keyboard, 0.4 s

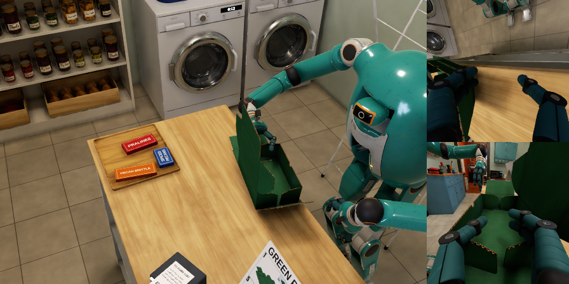R 188 1108 1250, 22 10 -97, -97 -12 -23, 37, tips 0 -27 146, 12 26 147, -12 27 147. L 387 1117 914, -12 84 53, 20 55 -81, 69, tips 0 44 146, 12 -43 146, -12 -43 147. Base. Camera 2044, 0 65 76, 100 0 0

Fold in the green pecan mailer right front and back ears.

R> z2 L> a16 r45 s6 k4 j6
